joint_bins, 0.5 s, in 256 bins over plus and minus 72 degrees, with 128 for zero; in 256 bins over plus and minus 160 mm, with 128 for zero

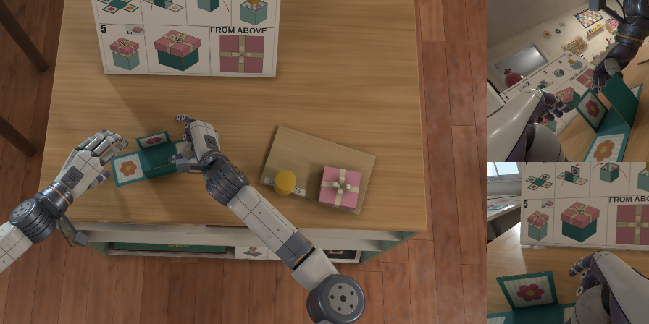R joints 79 22 -79 70 56 -36 76, 758 13 746, 17 66 -74, 98 -11 13, 56, tips 15 -2 125, 15 95 126, 6 44 74, -10 40 66, -21 39 60. L joints 82 53 -90 95 38 -8 46, 695 149 775, 55 -38 -74, -59 46 -67, 82, tips 15 2 124, 21 -96 126, 4 -96 126, -13 -96 121, -28 -96 106. Torso joints 414. Base. Camera 330 -146 2023, 28 0 -96, 2 -100 1

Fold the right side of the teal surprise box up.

128 128 128 128 128 128 128 150 128 128 128 128 128 128 128 128 128 128 128 128 128 128 128 128 129 129 130 128 127 128 219 128 128 128 128 128 128 128 128 128 128 128 128 128 128 128 128 128 128 128
